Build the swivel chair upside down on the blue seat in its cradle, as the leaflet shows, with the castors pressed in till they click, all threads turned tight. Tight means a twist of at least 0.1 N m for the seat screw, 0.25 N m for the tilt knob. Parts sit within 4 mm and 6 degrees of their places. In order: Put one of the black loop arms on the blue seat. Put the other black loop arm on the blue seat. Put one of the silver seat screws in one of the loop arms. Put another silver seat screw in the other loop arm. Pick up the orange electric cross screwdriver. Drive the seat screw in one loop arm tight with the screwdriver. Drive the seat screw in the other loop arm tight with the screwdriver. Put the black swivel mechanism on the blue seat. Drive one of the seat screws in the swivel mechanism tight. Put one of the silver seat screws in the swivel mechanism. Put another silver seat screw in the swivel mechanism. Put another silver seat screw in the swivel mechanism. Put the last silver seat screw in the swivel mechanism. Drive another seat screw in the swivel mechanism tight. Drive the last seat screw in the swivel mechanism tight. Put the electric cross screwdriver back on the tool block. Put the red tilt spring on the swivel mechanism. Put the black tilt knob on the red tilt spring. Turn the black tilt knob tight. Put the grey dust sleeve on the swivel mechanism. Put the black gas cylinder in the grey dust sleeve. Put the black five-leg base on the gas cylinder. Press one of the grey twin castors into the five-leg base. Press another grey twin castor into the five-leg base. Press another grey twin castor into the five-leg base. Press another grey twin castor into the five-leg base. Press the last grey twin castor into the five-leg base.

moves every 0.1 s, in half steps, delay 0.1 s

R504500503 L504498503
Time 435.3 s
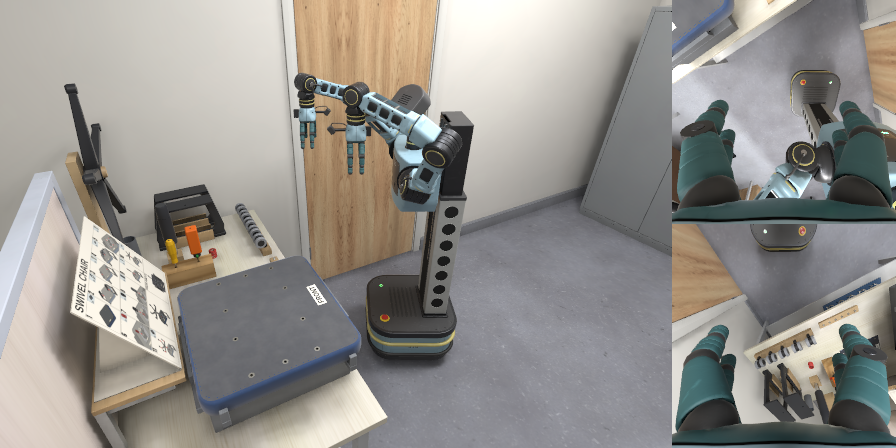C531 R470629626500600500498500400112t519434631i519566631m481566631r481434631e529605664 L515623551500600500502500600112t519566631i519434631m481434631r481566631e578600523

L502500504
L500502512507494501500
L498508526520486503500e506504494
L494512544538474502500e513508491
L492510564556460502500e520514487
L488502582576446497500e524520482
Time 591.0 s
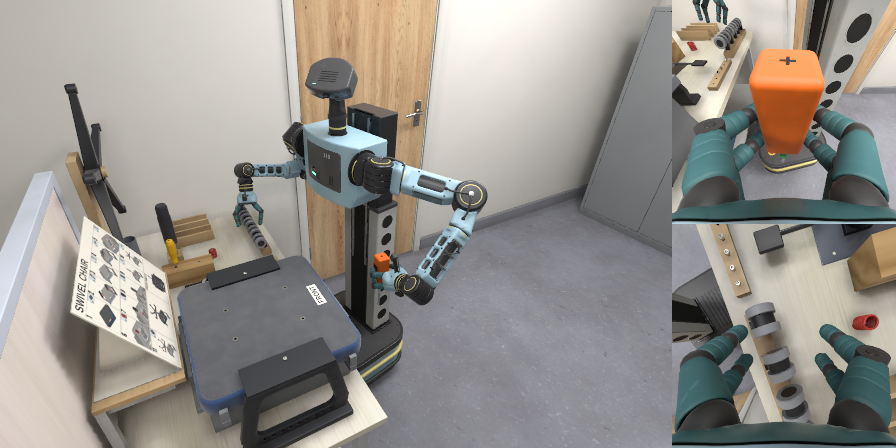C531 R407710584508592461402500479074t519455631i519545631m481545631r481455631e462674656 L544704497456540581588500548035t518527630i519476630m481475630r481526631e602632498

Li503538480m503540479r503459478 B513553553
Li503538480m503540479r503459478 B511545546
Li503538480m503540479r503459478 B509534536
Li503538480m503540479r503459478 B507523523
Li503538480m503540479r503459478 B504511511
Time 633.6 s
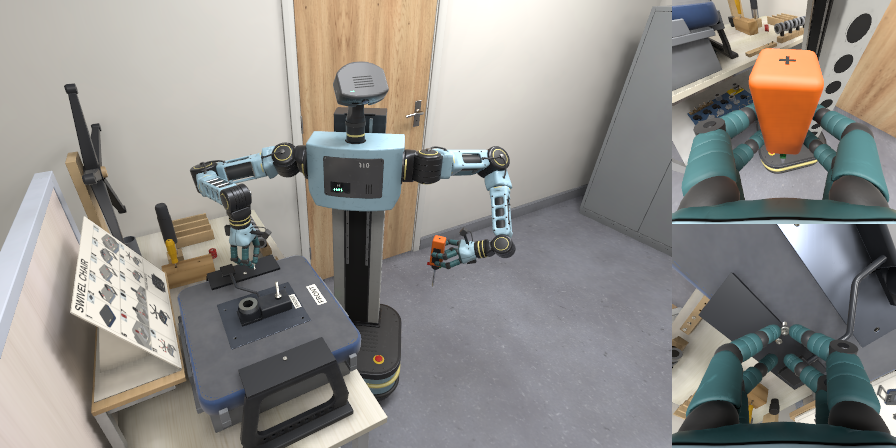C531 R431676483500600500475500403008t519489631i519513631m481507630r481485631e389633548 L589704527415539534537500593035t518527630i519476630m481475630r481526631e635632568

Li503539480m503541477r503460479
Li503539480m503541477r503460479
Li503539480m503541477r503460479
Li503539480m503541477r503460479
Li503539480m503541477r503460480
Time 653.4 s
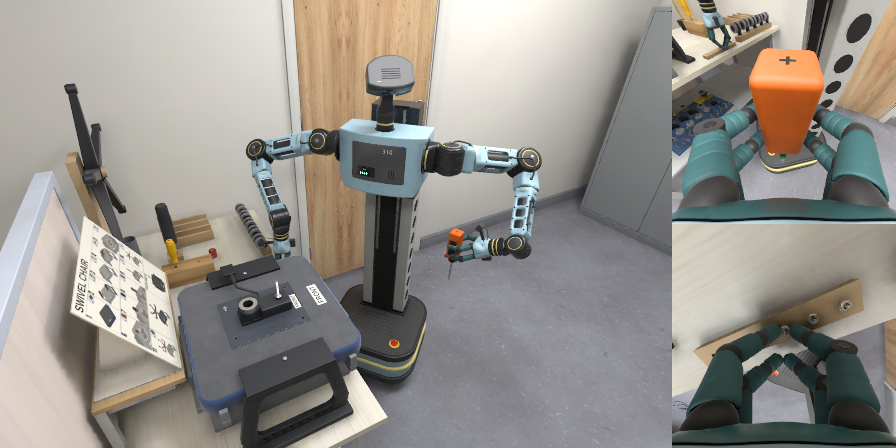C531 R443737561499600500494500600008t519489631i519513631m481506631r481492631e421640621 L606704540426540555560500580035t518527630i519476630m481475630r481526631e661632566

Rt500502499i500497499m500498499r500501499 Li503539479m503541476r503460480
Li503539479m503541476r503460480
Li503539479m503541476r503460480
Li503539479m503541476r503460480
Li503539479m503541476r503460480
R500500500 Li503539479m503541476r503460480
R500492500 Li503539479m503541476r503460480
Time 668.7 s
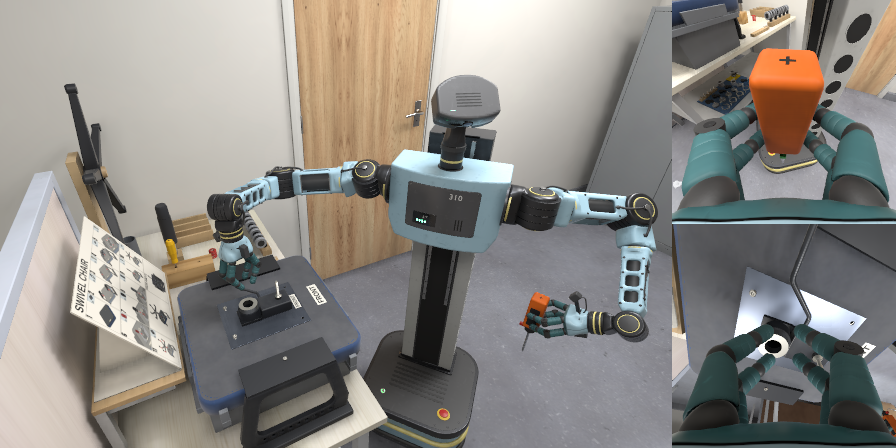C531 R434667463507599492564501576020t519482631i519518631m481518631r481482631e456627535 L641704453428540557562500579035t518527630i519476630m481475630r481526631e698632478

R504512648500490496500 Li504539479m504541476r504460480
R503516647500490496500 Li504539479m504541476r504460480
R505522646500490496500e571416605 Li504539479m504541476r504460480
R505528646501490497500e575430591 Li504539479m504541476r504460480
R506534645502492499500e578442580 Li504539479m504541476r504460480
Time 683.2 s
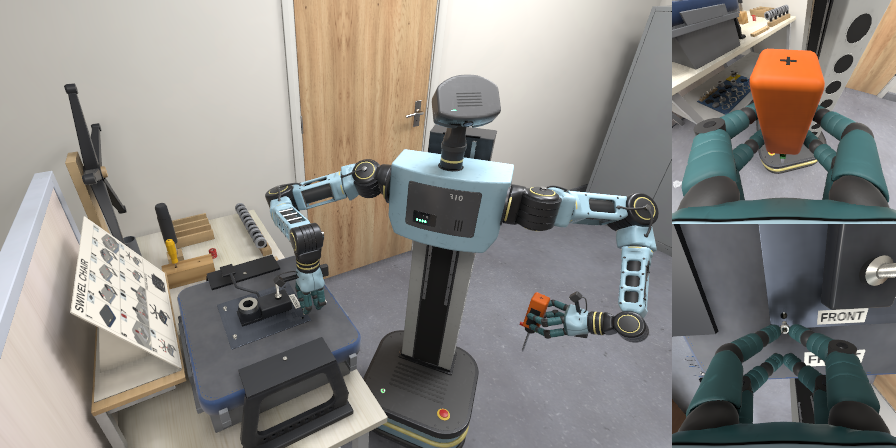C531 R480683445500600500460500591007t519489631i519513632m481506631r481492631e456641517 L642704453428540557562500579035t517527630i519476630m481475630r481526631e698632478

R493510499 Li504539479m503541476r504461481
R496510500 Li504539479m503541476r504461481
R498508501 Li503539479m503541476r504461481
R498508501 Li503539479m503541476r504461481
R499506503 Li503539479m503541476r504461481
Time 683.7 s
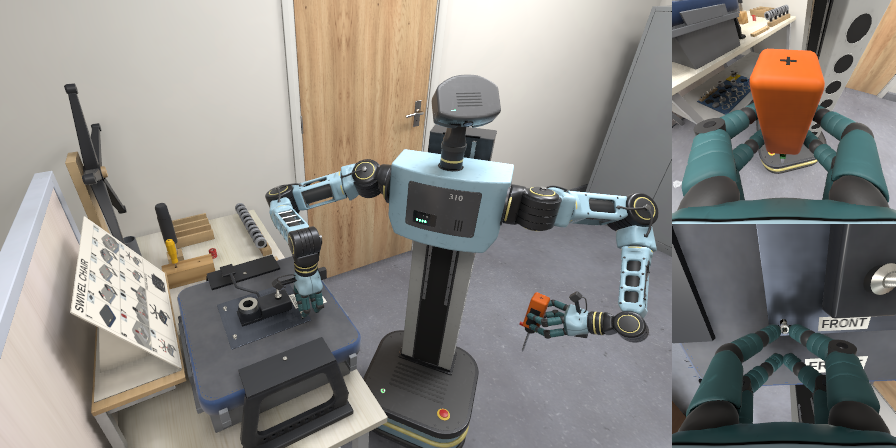C531 R479685445500600500460500591007t519489631i519513632m481506631r481492631e456641517 L642704453428540557562500579035t517527630i519476630m481475630r481526631e698632478

R499506503 Li503539479m503541476r504461481
R499506503 Li503539479m503541476r504461481
R501508502 Li503539479m503541476r504461481
R501508502 Li503539479m503541476r503461481
R501508502 Li503539479m503541476r503461481
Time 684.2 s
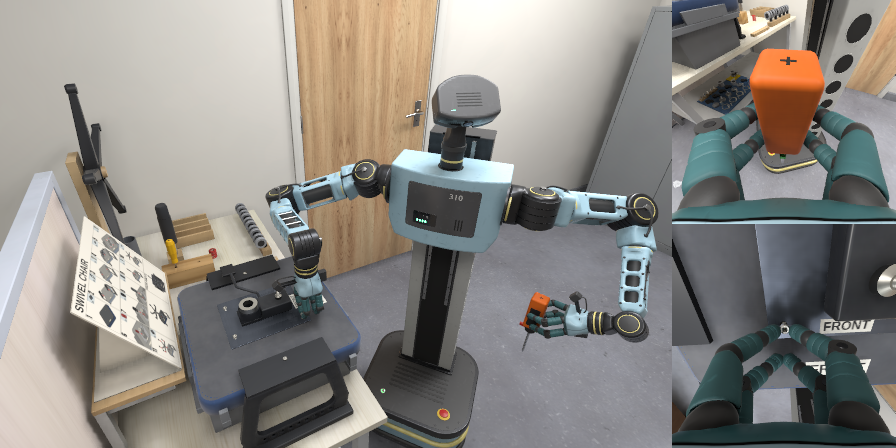C531 R479687445500600500460500591007t519489631i519513632m481506631r481492631e457642517 L642704453428540557562500579035t517527630i519476630m481475630r481526631e698632478

R499506503 Li503539479m503541476r503461481
Li503539479m503541476r503461481
Li503539479m503541476r503461481
Li503539479m503541476r503461481
Li503539479m503541476r503461481
Li503539479m503541476r503461481
Li503539479m503541476r503461481
Li503539479m503541476r503461481
Li503539479m503541476r503461481
Li503539479m503541476r503461481
Li503539479m503541476r503461481
Li503539479m503541476r503461481
Rt500501500i500498500m500499500r500501500 Li503539479m503541476r503461481
Rt500501500i500499500m500499500r500501500 Li503539479m503541476r503461481
Rt500498500i500502500m500502500r500498500 Li503539479m503541476r503461481
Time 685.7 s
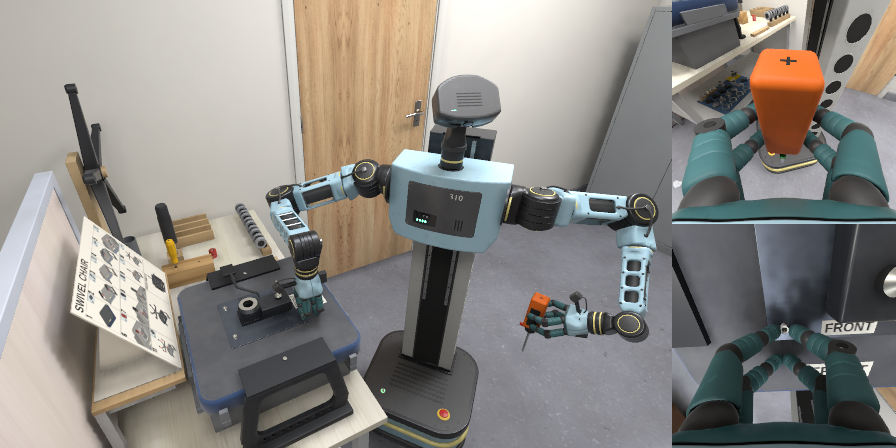C531 R479688445500600500460500591007t519489632i519513632m481506631r481492631e457642518 L642704453428540557562500579035t517527630i519476630m481475630r481526631e698632478

Rt500496500i500505500m500504500r500496500 Li503539479m503541476r503461481
Rt500492500i500509500m500512500r500491500 Li503539479m503541476r503461481
Rt500494500 Li503539479m503541476r503461481
Ri500506500r500494500 Lt501472489i503539479m503541476r503461481
Ri500503499 Li503539479m503541476r503461481
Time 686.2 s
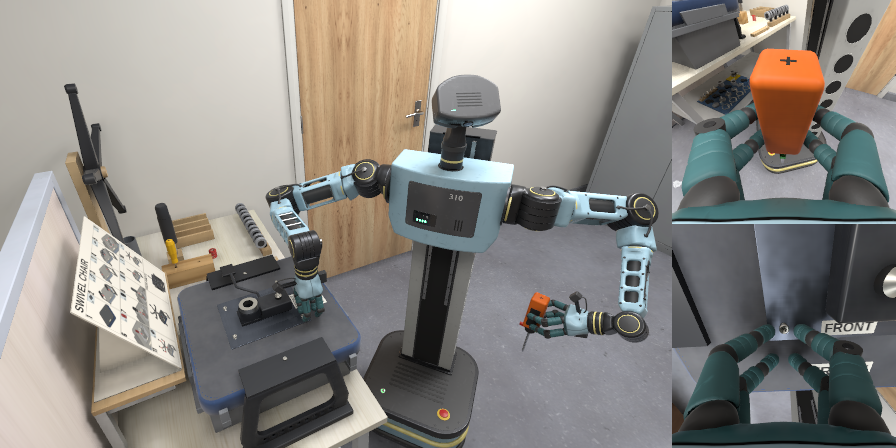C531 R479688445500600500460500591022t519482632i519520632m481516631r481484631e457642518 L642704453428540557562500579035t517527630i519476630m481475630r481526631e698632478

Ri500501499 Li503539479m503541476r503461481
Rt500501500i500497500 Li503539479m503541476r503461481
Li503539479m503541476r503461481
Ri500497500 Li503539479m503541476r503461481
Li503539479m503541476r503461481
Li503539479m503541476r503461481
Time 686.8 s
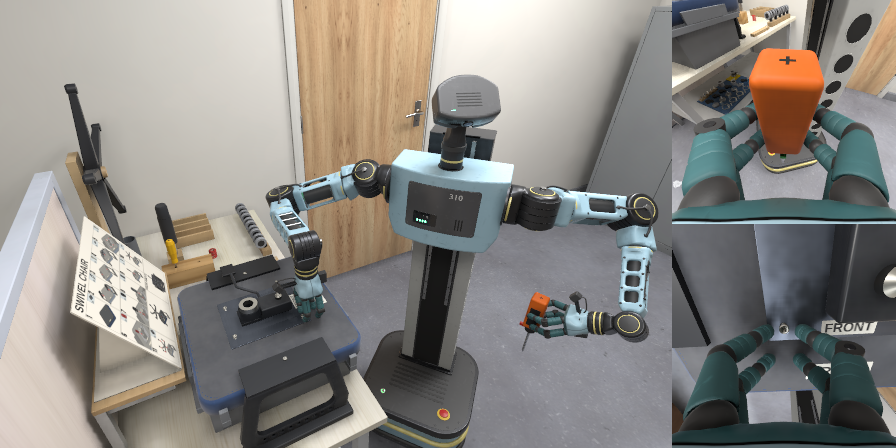C531 R479688445500600500460500591020t519482632i519519631m481518631r481482631e457642518 L642704453428540557562500579035t518527630i519476630m481475630r481526631e698632478

R501498502 Li503539479m503541476r503461481
R501486502 Li503539479m503541476r503461481
R499472503 Li503539479m503541476r503461481
R495456512502504495500 Li503539479m503541476r503461481
R489446526504510491500 Li503539479m503541476r503461481
R478446555505514488500 Li503539479m503541476r503461481
R466450584506518485500 Li503539479m503541476r503461481
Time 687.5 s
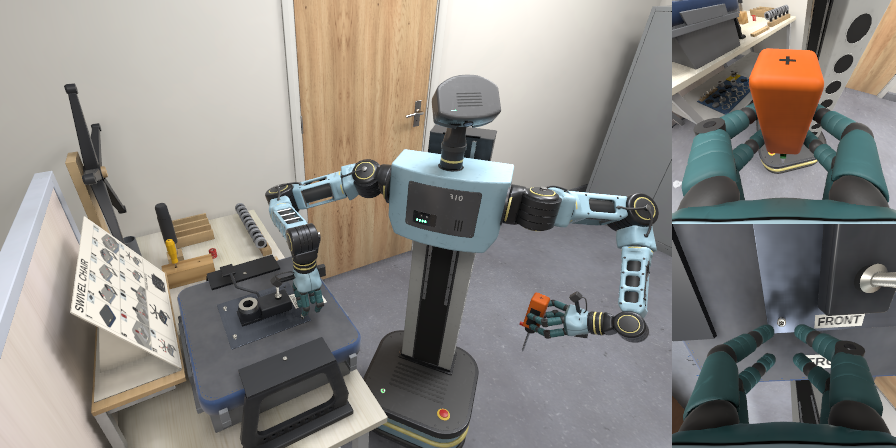C531 R478680448504600501463500593020t519482632i519519631m481518631r481482631e456638520 L642704453428540557562500579035t518527630i519476630m481475630r481526631e698632478

R458460610506518485500 Li503539479m503541476r503461481
R452468624506518485500 Li503539479m503541476r503461481
R451480632504516486500 Li503539479m503541476r503461481
R450488634503516489500 Li503539479m503541476r503461481
R450496634504516491500e570386624 Li503539479m503541476r503461481
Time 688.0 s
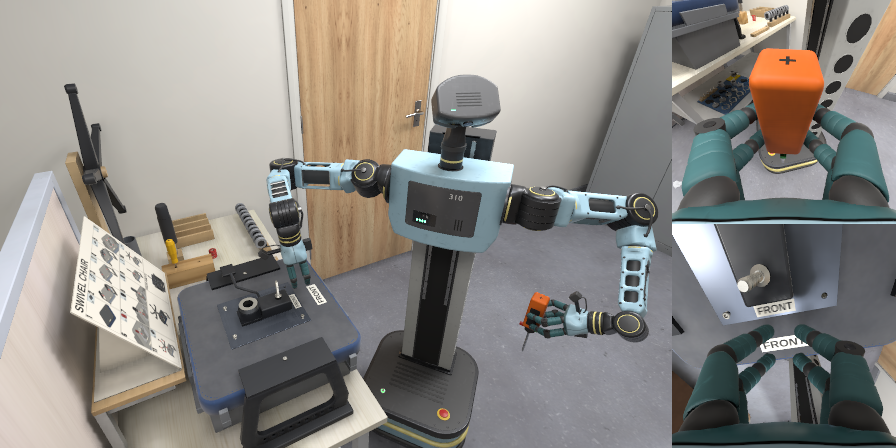C531 R470674470512599503474501597020t519482632i519519631m481518631r481482631e460619547 L642704454428540557562500579035t518527630i519476630m481475630r481526631e698632478

R450500634502516492500e582402608 Li503539479m503541476r503461481
R450508634502514492500e586420594 Li503539479m503541476r503461481
R451514636502514495500e587434580 Li503539479m503541476r503461481
R453520635503514496500e584446566 Li503539479m503541476r503461481
R455524634503514496500e578460555 Li503539479m503541476r503461481
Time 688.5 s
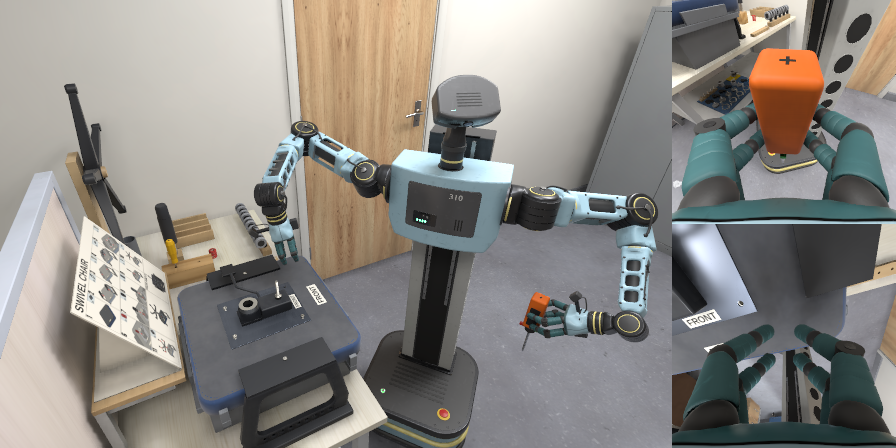C531 R459676500518598502485501599020t519482632i519519631m481518631r481482631e477602567 L642704454428540557562500579035t518527630i519476630m481475630r481526631e698632478

R457530633502516499500e570472544 Li503539479m503541476r503461481
R457534633502516499500 Li503539479m503541476r503461481
R457540630503516501500 Li503539479m503541476r503461481
R459546630503514501500 Li503539479m503541476r503461481
R462552626502514504500 Li503539479m503541476r503461481
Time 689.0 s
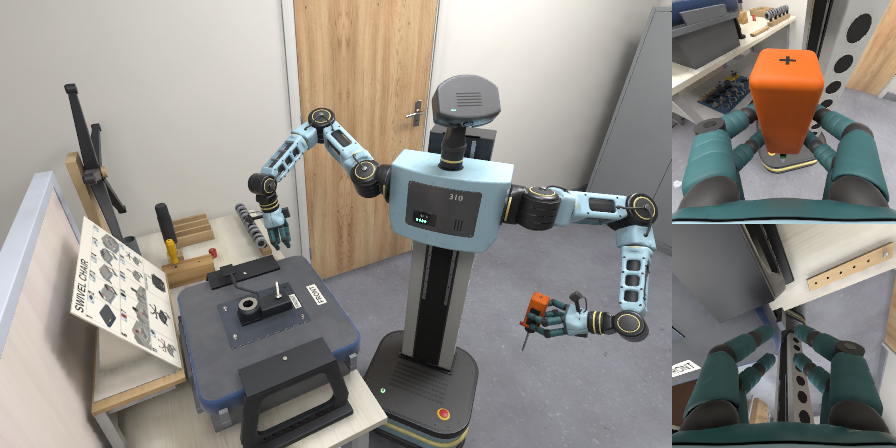C531 R451682524520598500495501600020t519482632i519519631m481518631r481482631e489598575 L642704454428540556562500579035t518527630i519476630m481475630r481526631e698632478

R463556625502514504500 Li503539479m503541476r503461481
R464564622503516505500 Li503539479m503541476r503461481
R465570619504518507500e508522514 Li503539479m503541476r503461481
R468578613503518510500 Li503539479m503541476r503461481
R471586609504518511500 Li503539479m503541476r503461481
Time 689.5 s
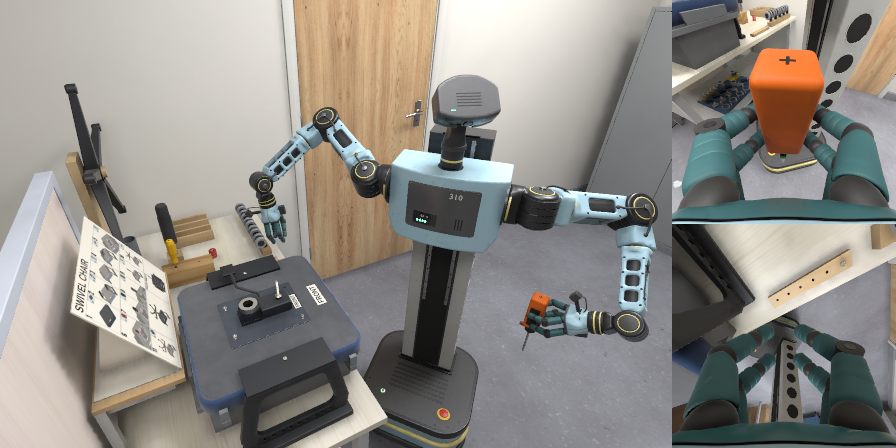C531 R443695549517599498507501600020t519482632i519519631m481518631r481482631e492601578 L642704454428540556562500579035t518527630i519476630m481475630r481526631e698632478

R475596600504518511500 Li503539479m503541476r503461481
R477604592503520514500 Li503539479m503541476r503461481
R483608578504520516500e482552505 Li503539479m503541476r503461481
R486610562505520518500e478554501 Li503539479m503541476r503461481
R492600543507518517500e478550498 Li503539479m503541476r503461481
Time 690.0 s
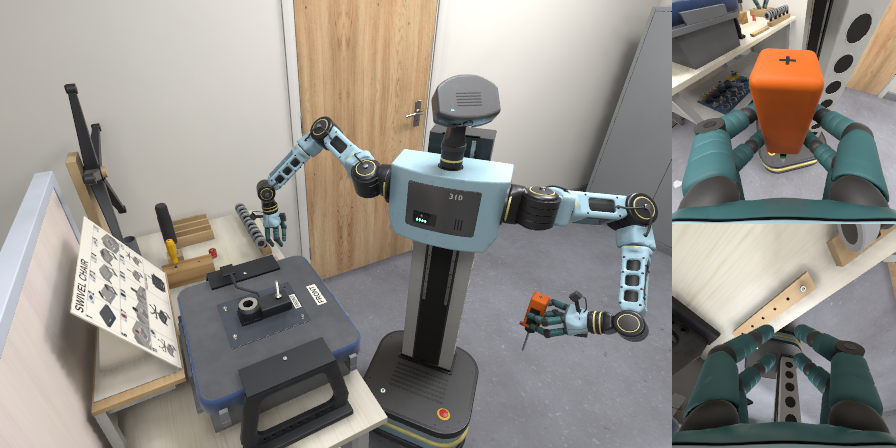C531 R439715569509600497521501598020t519482632i519519631m481518631r481482631e489610579 L642704454428540556562500579035t518527630i519476630m481475630r481526631e698632478

R494588526506516515500 Li503539479m503541476r503461481
R495564512506512511500 Li503539479m503541477r503461481
R497544504504508507500 Li503539479m503541477r503461481
R497524499 Li503539479m503541476r503461481
Li503539479m503541476r503461481
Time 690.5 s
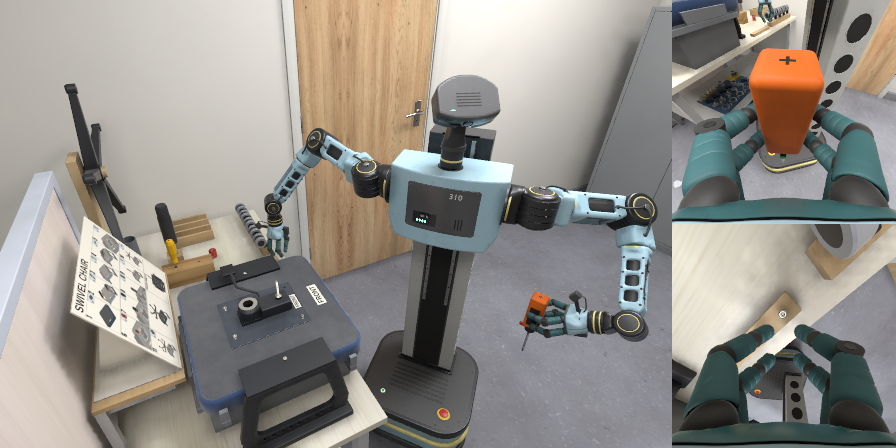C531 R438730574501600499531500595020t519482632i519519631m481518631r481482631e486617578 L642704454428540556562500579035t518527630i519476630m481475630r481526631e698632478

R499504498501500502500 Li503539479m503541476r503461481
Li503539479m503541477r503461481
Li503539479m503541477r503461481
Li503539479m503541476r503461481
Li503539479m503541476r503461481
Li503539479m503541476r503461481
Li503539479m503541477r503461481
Li503539479m503541477r503461481
Li503539479m503541476r503461481
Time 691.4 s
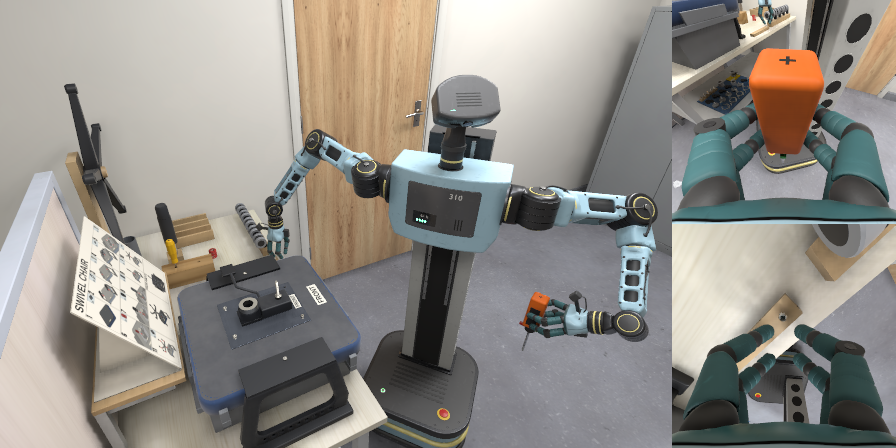C531 R437731574500600500531500595020t519482632i519519631m481518631r481482631e485617578 L642704454428540556562500579035t518527630i519476630m481475630r481526631e698632478

Li503539479m503541476r503461481
Li503539479m503541476r503461481
Li503539479m503541477r503461481
Li503539479m503541477r503461481
Li503539479m503541476r503461481
R501500497 Li503539479m503541476r503461481
Li503539479m503541476r503461481
Li503539479m503541477r503461481
Li503539479m503541477r503461481
Li503539479m503541476r504461481
Li503539479m503541476r504461481
Li503539479m503541476r504461481
R497504499 Li503539479m503541477r504461481
R494514501 Li503539479m503541477r504461481
R490522503 Li503539479m503541476r504461481
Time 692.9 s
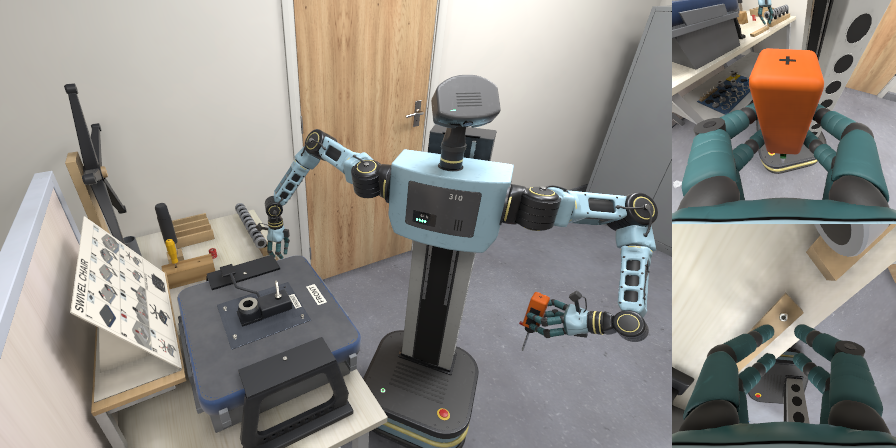C531 R437732573500600500531500595020t519482632i519519631m481518631r481482631e485618577 L642704454428540556562500579035t518527630i519476630m481475630r481526631e698632478

R489524501 Li503539479m503541476r504461481
R492522502 Li503539479m503541476r504461481
R496520500 Li503539479m503541477r504461481
R497518499 Li503539479m503541477r504461481
R500516500 Li503539479m503541476r504461481
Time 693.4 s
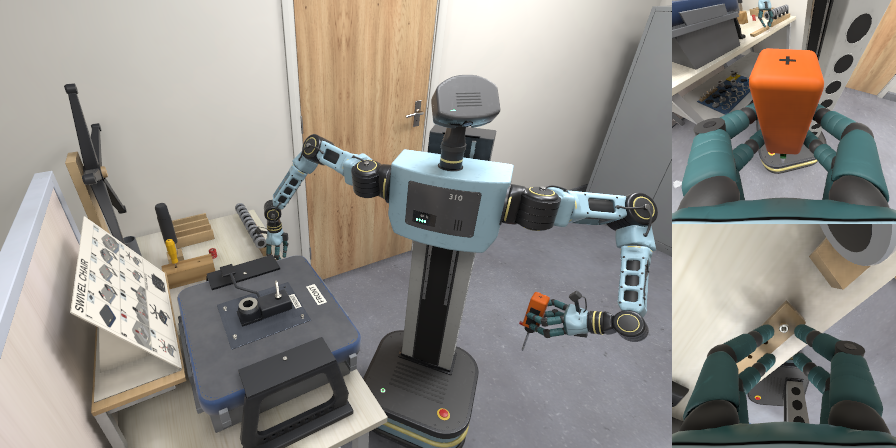C531 R436737574500600500531500595020t519482632i519519631m481518631r481482631e483621576 L642704454428540556562500579035t518527630i519476630m481475630r481526631e698632478

R500512500 Lt499472489i503539479m503541476r504461481
Rt500499500 Li503539479m503541477r504461481
Li503539479m503541476r504461481
R500508500i500499500 Li503539479m503541476r504461481
Rt500499500 Li503539479m503541476r504461481
Li503539479m503541476r504461481
Li503539479m503541476r504461481
R500508500t500499500 Li503539479m503541476r504461481
Li503539479m503541476r504461481
Li503539479m503541476r503461481
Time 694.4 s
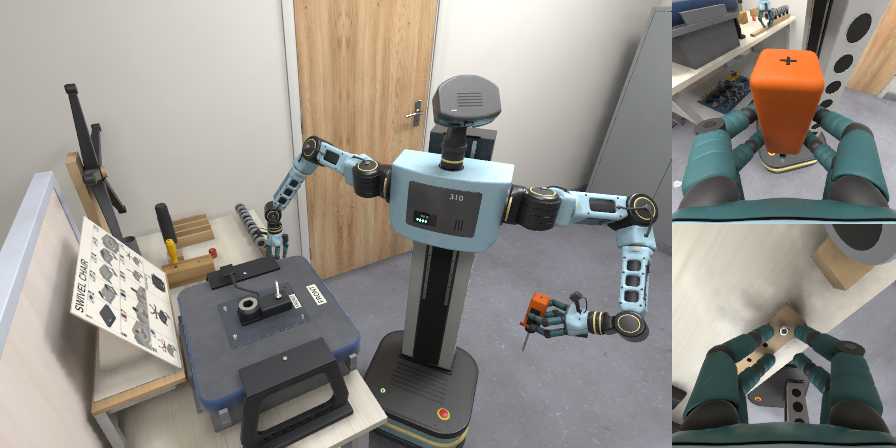C531 R436737574500600500531500595020t519482631i519518631m481518631r481482631e482622576 L642704454428540557562500579035t517527630i519476630m481475630r481526631e698632478

Rt500499500 Li503539479m503541476r503461481
Li503539479m503541476r503461481
Rt500504500i500495500m500494499r500504500 Li503539479m503541476r503461481
R500504500 Li503539479m503541476r503461481
R500502500t500504500m500494500 Li503539479m503541476r503461481
Rt500504500i500495500m500495500r500505500 Li503539479m503541476r503461481
Rt500504500i500495500m500496500r500505500 Li503539479m503541476r503461481
Rt500504500m500495500r500499500 Li503539479m503541476r503461481
Rt500499500i500501500m500495500r500499500 Li503539479m503541476r503461481
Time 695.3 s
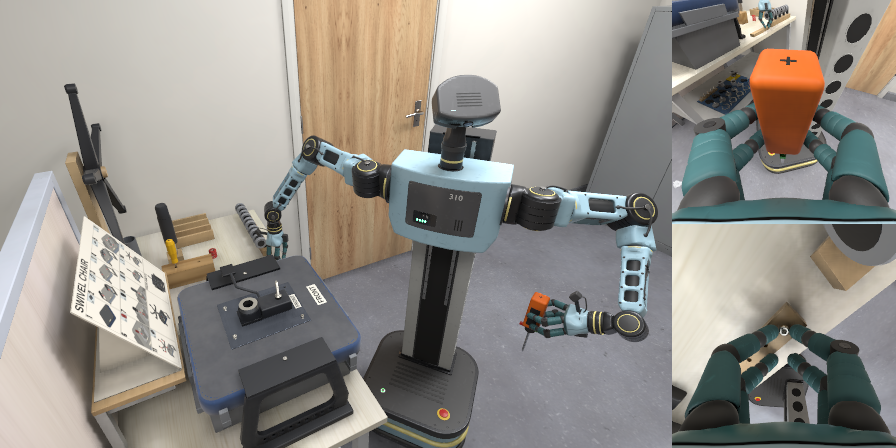C531 R436737574500600500531500595008t519488631i519513631m481510631r481487631e482622576 L642704454428540556562500579035t517527630i519476630m481475630r481526631e698632478

R500502500t500499500i500501500m500495500r500498500 Li503539479m503541476r503461481
Rt500501499i500498499m500499499r500502499 Li503539479m503541476r503461481
Rt500502500r500502500 Li503539479m503541476r503461481
Li503539479m503541476r503461481
Ri500498500m500501500 Li503539479m503541476r503461481
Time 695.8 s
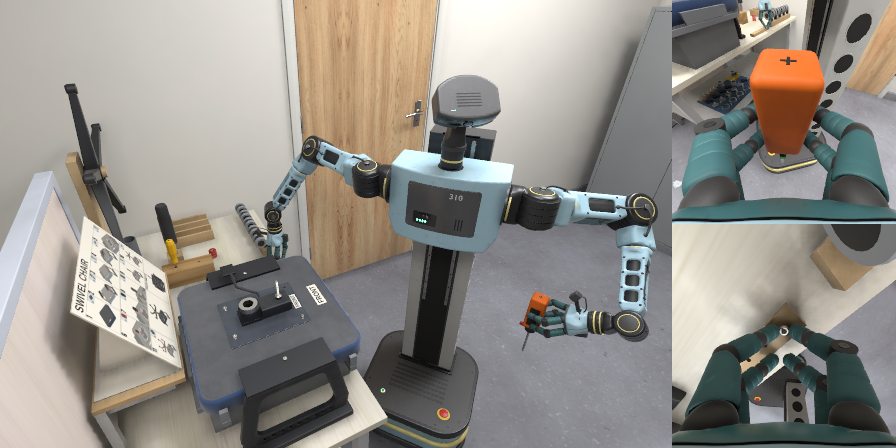C531 R436737574500600500531500595009t518488631i519513631m481507630r481487631e482622576 L642704454428540556562500579035t517527630i519476630m481475630r481526631e698632478

Li503539479m503541476r503461481
Li503539479m503541476r503461481
Li503539479m503541476r503461481
R500498500 Li503539479m503541476r503461481
R500490500 Lt501472489i503539479m503541476r503461481
R500482500 Li503539479m503541476r503461481
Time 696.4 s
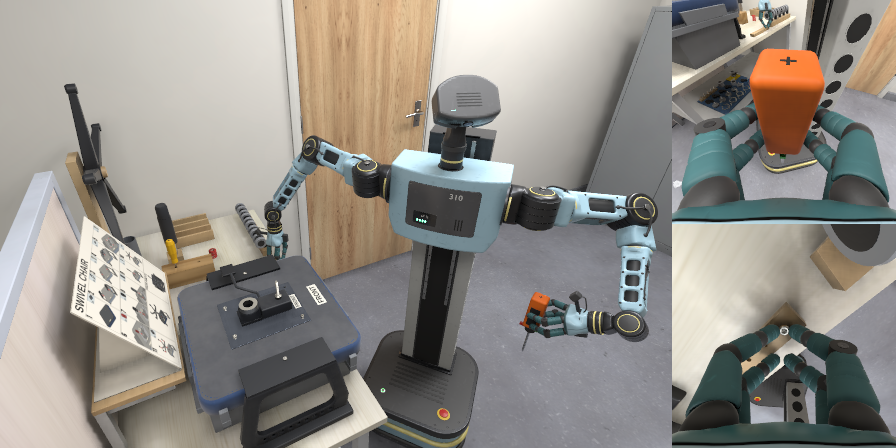C531 R436736574500600500531500595008t518488631i519513631m481507630r481487631e482621576 L642704454428540556562500579035t518527630i519476630m481475630r481526631e698632478

R500474500 Li503539479m503541476r503461481
R501466497 Li503539479m503541477r503461481
R500452496 Li503539479m503541477r503461481
R498432488e525460512 Li503539479m503541477r503461481
R496408472499500498500e532448512 Li503539479m503541477r503461481
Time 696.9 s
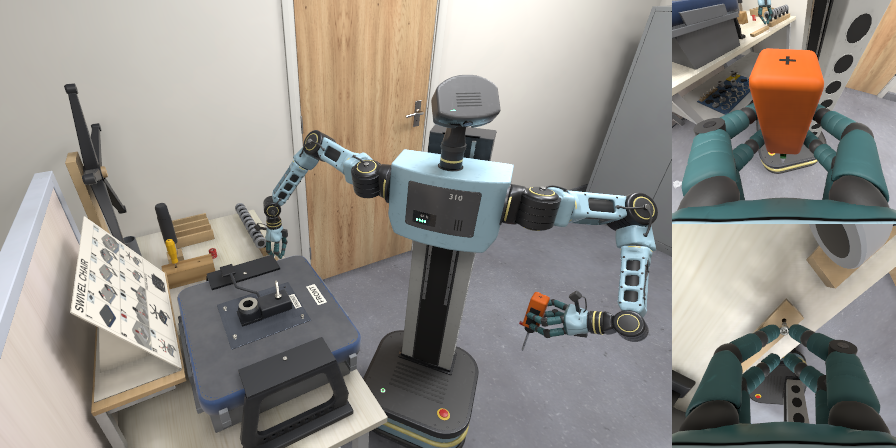C531 R436729573500600500531500595008t518488631i519513631m481507630r481487631e485616577 L642704454428540556562500579035t518527630i519476630m481475630r481526631e698632478

R494392451 Li503539479m503541477r503461481
R494386430498498496500 Li503539479m503541477r503461481
R496388413 Li503539479m503541477r503461481
R498392401 Li503539479m503541477r503461481
R503398393e513456491 Li503539479m503541477r503461481
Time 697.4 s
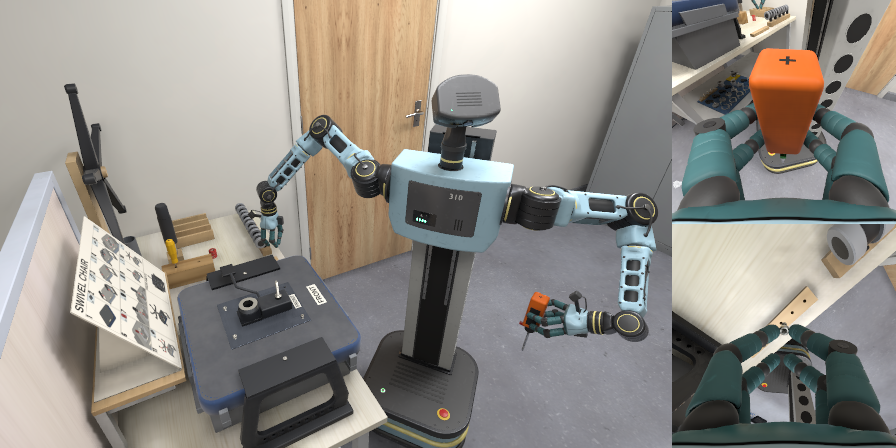C531 R435706560501600500530500595008t518488631i519513631m481507630r481487631e490603577 L642704454428540557562500579035t518527630i519476630m481475630r481526631e698632478

R507406387 Li503539479m503541477r503461481
R513412381 Li503539479m503541477r503461481
R518418379498500496500 Li503539479m503541477r503461481
R522424374 Li503539479m503541477r503461481
R527430371 Li503539479m503541477r503461481
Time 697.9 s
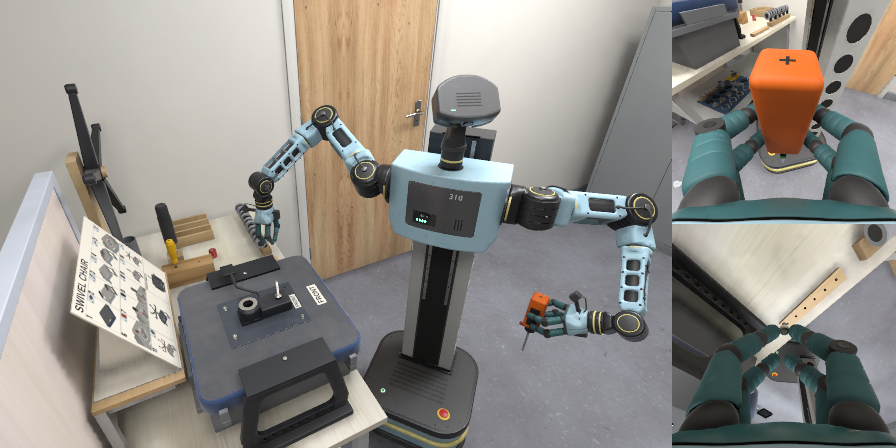C531 R437688536502600500530500595008t518488631i519513631m481507630r481487631e491596574 L642704454428540557562500579035t518527630i519476630m481475630r481526631e698632478

R534438370499500498500e473496480 Li503539479m503541477r503461481
R539444367e465504478 Li503539479m503541477r503461481
R546452368 Li503539479m503541477r503461481
R550458366 Li503539479m503541477r503461481
R557468366498502501500 Li503539479m503541477r503461481
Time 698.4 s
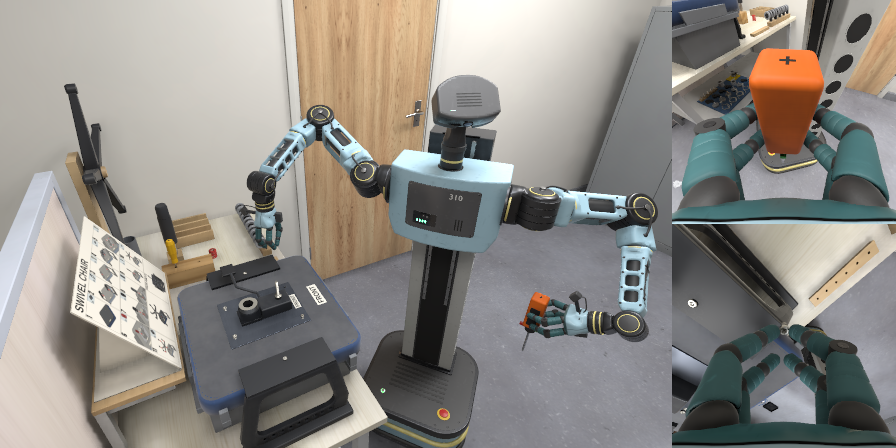C531 R446676506502600500530499595008t518488631i519513631m481507630r481487631e483595569 L642704454428540557562500579035t518527630i519476630m481475630r481526631e698632478

R561478366 Li503539479m503541477r503461481
R565490369 Li503539479m503541477r503461481
R570502373 Li503539479m503541477r503461481
R569518385498502501500 Li503539479m503541477r503461481
R562534405 Li503539479m503541477r503461481
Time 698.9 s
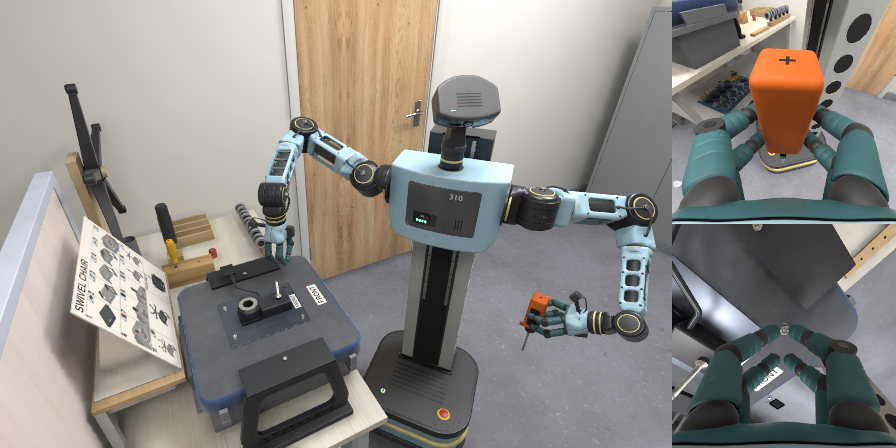C531 R458675483501600500531499595008t518488631i519513631m481507630r481487631e468605557 L642704454428540557562500579035t518527630i519476630m481475630r481526631e698632478

R548542430 Li503539479m503541477r503461481
R532542458498502501500 Li503539479m503541477r503461481
R518532479 Li503539479m503541477r503461481
R509520491 Li503539479m503541477r503461481
Li503539479m503541477r503461481
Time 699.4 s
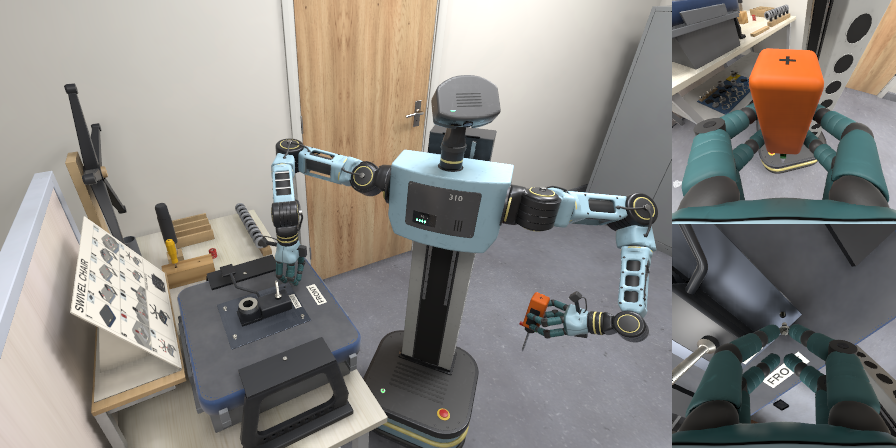C531 R465682473500600500532500595008t518488631i519513631m481507630r481487631e460616548 L642704453428540557562500579035t518527630i519476630m481475630r481526631e698632478

Li503539479m503541477r503461481
Li503539479m503541477r503461481
Li503539479m503541477r503461481
Li503539479m503541477r503461481
Li503539479m503541477r503461481
Li503539479m503541477r503461481
Li503539479m503541477r503461481
Li503539479m503541477r503461481
Li503539479m503541477r503461481
Li503539479m503541477r503461481
Li503539479m503541477r503461481
Lt499472489i503539479m503541477r503461481
Li503539479m503541477r503461481
Li503539479m503541476r503461481
Li503539479m503541476r503461481
R499500503 Li503539479m503541476r503461481
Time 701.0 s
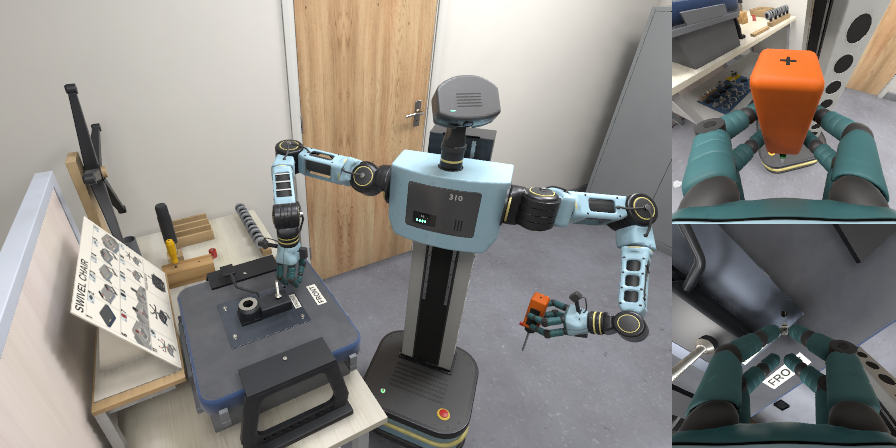C531 R465682473500600500532500595008t518488631i519513631m481507630r481487631e460616548 L642704454428540557562500579035t517527630i519476630m481475630r481526631e698632478

Li503539479m503541476r503461481
Li503539479m503541476r503461481
R499498503 Li503539479m503541476r503461481
Li503539479m503541476r503461481
Li503539479m503541476r503461481
Li503539479m503541476r503461481
Li503539479m503541476r503461481
R496504502 Li503539479m503541476r503461481
R490508503 Li503539479m503541476r503461481
R489510504 Li503539479m503541476r503461481
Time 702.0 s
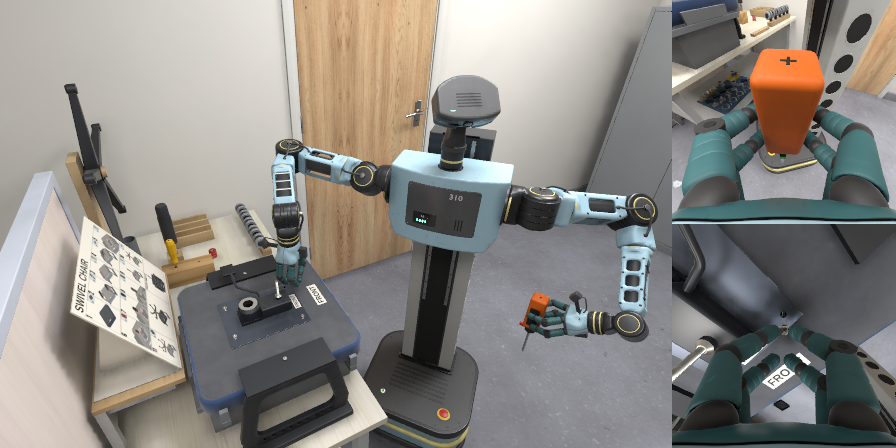C531 R464683473500600500532500595008t518488631i519513631m481507630r481487631e461615548 L642704454428540557562500579035t517527630i519476630m481475630r481526631e698632478

R489508504 Li503539479m503541476r503461481
R492508502 Li503539479m503541476r503461481
R495508503 Li503539479m503541476r503461481
R498508501 Li503539479m503541476r503461481
R499508503 Li503539479m503541476r503461481
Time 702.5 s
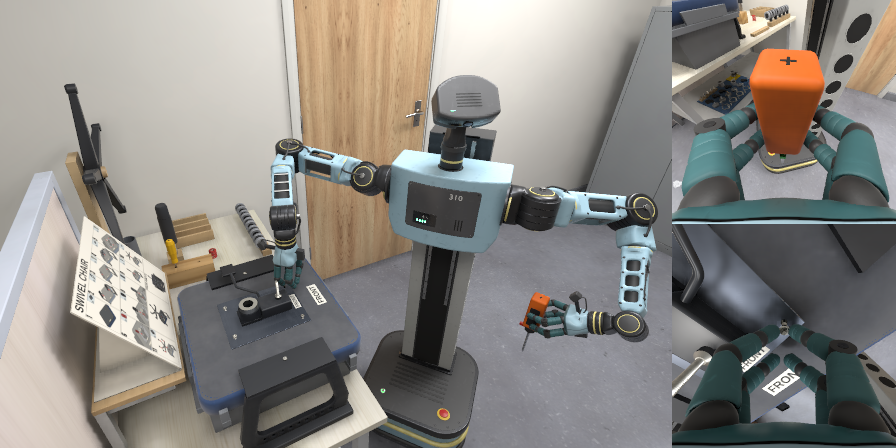C531 R463685473500600500532500595008t518488631i519513631m481507630r481487631e461615548 L642704454428540557562500579035t517527630i519476630m481475630r481526631e698632478

R501508502 Li503539479m503541476r503461481
R501508502 Li503539479m503541476r503461481
R501508502 Li503539479m503541476r503461481
R500508500 Li503539479m503541476r503461481
R500508500 Li503539479m503541476r503461481
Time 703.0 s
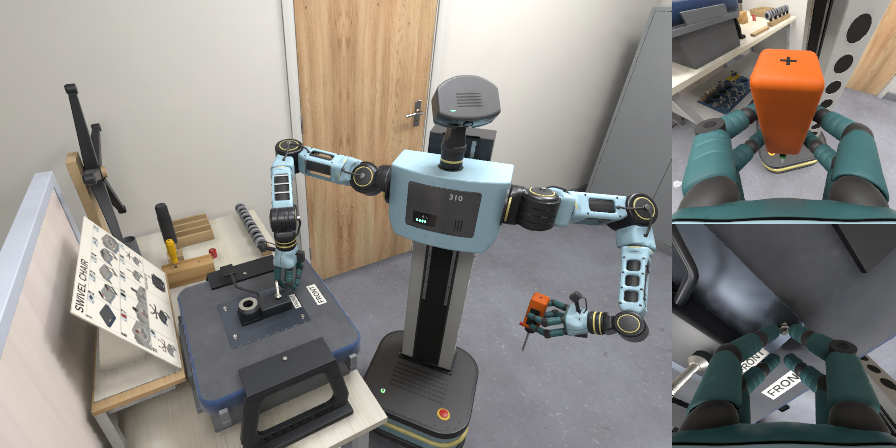C531 R463686473500600500532500595008t518488631i519513631m481507630r481487631e460616548 L642704454428540557562500579035t517527630i519476630m481475630r481526631e698632478

R500508500 Li503539479m503541476r503461481
R501506502 Li503539479m503541476r503461481
Li503539479m503541476r503461481
Li503539479m503541476r503461481
Lt501472489i503539479m503541476r503461481
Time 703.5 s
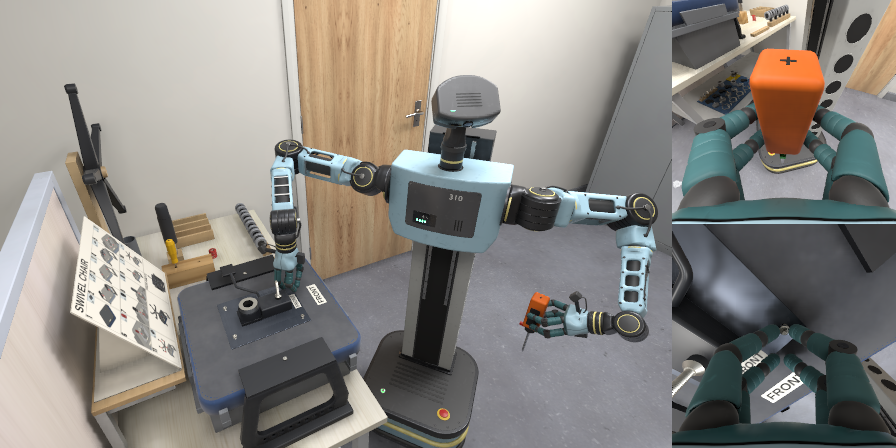C531 R463688473500600500532500595008t518488631i519513631m481507630r481487631e460616548 L642704454428540557562500579035t517527630i519476630m481475630r481526631e698632478

Li503539479m502541477r503461481
Li503539479m502541477r503461481
Li503539479m502541477r503461481
Li503539479m502541477r503461481
Li503539479m502541477r503461481
Li503539479m503541477r503461481
Li503539479m503541477r503461481
Li503539479m503541477r503461481
Rt500501500i500499500 Li503539479m503541477r503461481
Rt500501500i500499500 Li503539479m503541477r503461481
Rt500498500i500502500m500502500r500498500 Li503539479m503541477r503461481
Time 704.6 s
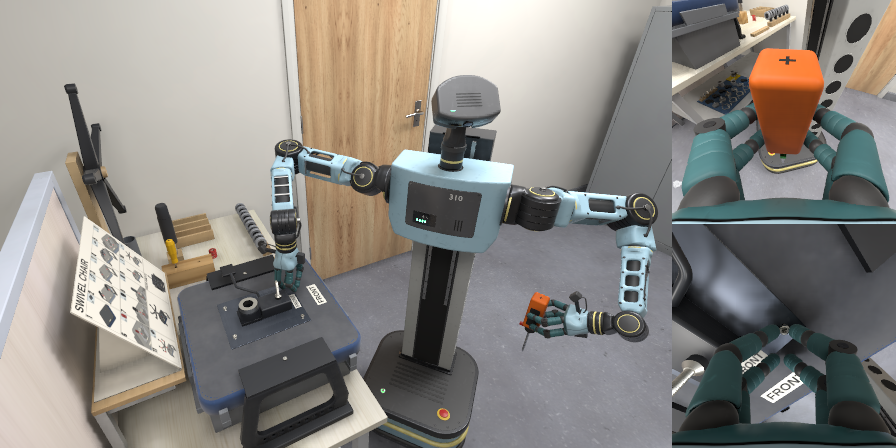C531 R463688473500600500532500595009t518488632i519513632m481507630r481487631e460616548 L642704454428540557562500579035t518527630i519476630m481475630r481526631e698632478

Rt500496500i500504500m500505500r500495500 Li503539479m503541477r503461481
Rt500493499i500506499m500509500r500494500 Li503539479m503541477r503461481
Rt500495500i500504500m500508501r500496500 Li503539479m503541477r503461481
Rm500506501 Li503539479m503541477r503461481
Li503539479m503541477r503461481
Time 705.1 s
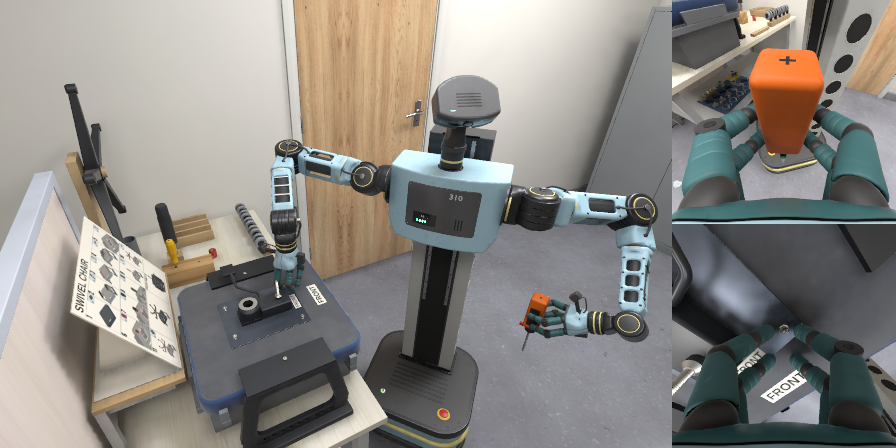C531 R463688473500600500532500595021t518482631i519518631m481517631r481482631e460616548 L642704454428540557562500579035t518527630i519476630m481475630r481526631e698632478

Rm500502500 Li503539479m503541477r503461481
Li503539479m503541477r503461481
Rm500501500 Li503539479m503541477r503461481
Li503539479m503541477r503461481
Li503539479m503541477r503461481
Li503539479m503541477r503461481
L500496500i503539479m503541477r503461481
R498486501 L500482491500496500500i503539479m503541477r503461481
R498472501500502500500 L500462479500492500500i503539479m503541477r503461481
R501470502500510500500 L500436466500484500500i503539479m503541477r503461481
R501478502500520500500 L500414454500478500500i503539479m503541477r503461481
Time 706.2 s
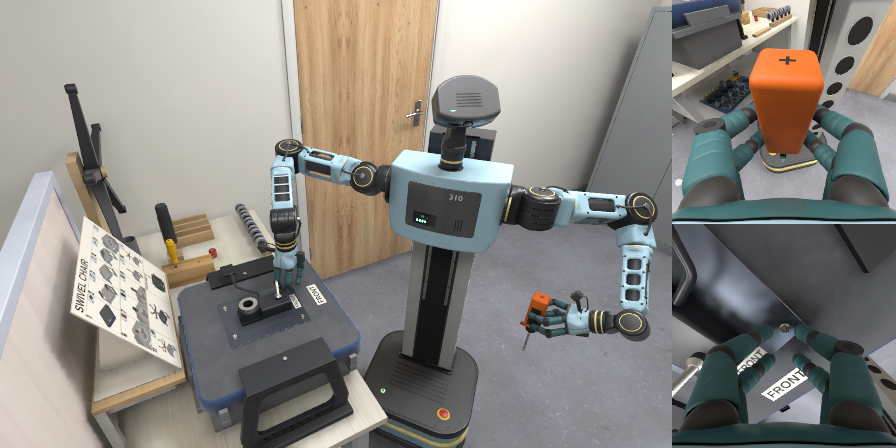C531 R463685473500600500533500595021t518481631i519518631m481517631r481482631e461615549 L642700451426540555560500580035t518527630i519476630m481475630r481526631e697631480

R502484504501530502500 L497398445500474500500i503539479m503541477r503461481e494486542
R500486504501540502500 L498388437500472500500i503539479m503541477r503461481e493488538
R500486504501546502500 L497382436500472500500i503539479m503541477r503461481e493492533
R503486505501548502500 L497380433500470500500i503539479m503541477r503461481
R504484507502550504500 L497380436500470500500i503539479m503541477r503461481
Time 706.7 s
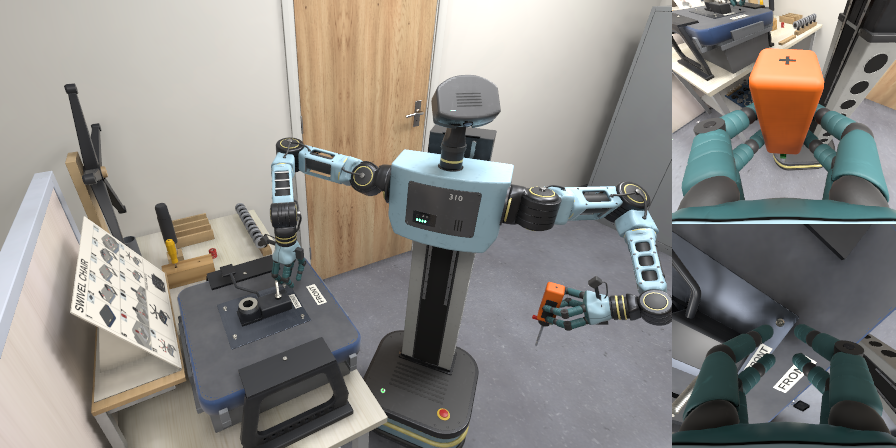C531 R463681474499600501558500582021t518481631i519518631m481517631r481482631e461614549 L641677437417542538542500591035t518527630i519476630m481475630r481526631e696628488

R507484508504550503500 L495384437500472500500i503539479m503541477r503461481
R507484508504550503500 L496396443499474503500i503539479m503541477r503461481
R509486509504550503500 L496410452499478503500i503539479m503541477r503461481
R512486509504550503500 L498432462499482503500t499472489i503539479m503541477r503461481
R513486511506550503500 L500450475499488503500i503539479m503541477r503461481
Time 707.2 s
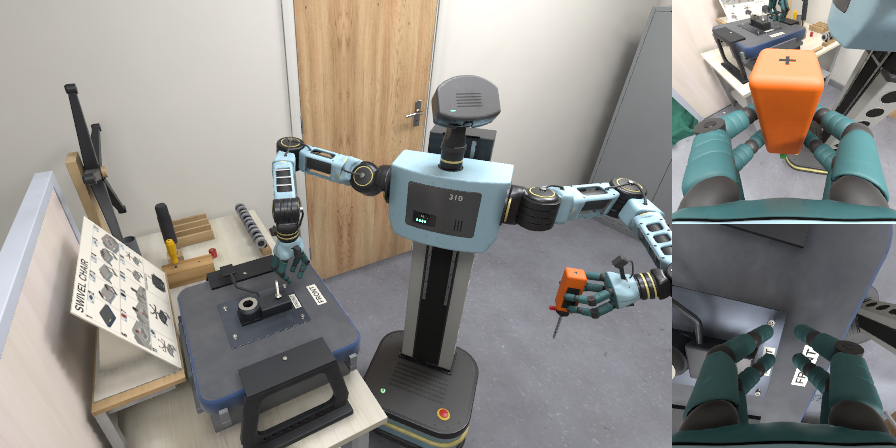C531 R465678475497600504583500556021t518481631i519518631m481517631r481482631e461614549 L640656426412542523526500597035t518527630i519476630m481475630r481526631e696626488

R515486510506548503500 L499470487501492502500i503539479m503541477r503461481
R516488512508548502500 Li503539479m503541476r503461481
R518490513508548502500 Li503539479m503541476r503461481
R521490514510548501500 Li503539479m503541476r503461481
R525492516511548503500 Li503539479m503541477r503461481
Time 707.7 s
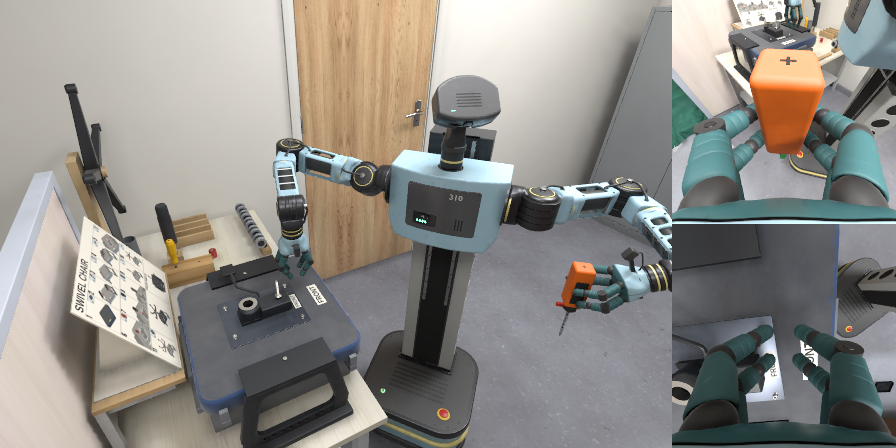C531 R468676478497599510597500524021t518481631i519518631m481517631r481482631e460615548 L640653424411542520522500597035t518527630i519476630m481475630r481526631e696625488

R527494517513548502500 Li503539479m503541477r503461481
R530496518514548501500 Li503539479m503541476r503461481
R535498518515548499500 Li503539479m503541476r503461481
R541500521519546497500 Li503539479m503541476r503461481
R545504523520546496500 Li503539479m503541477r503461481
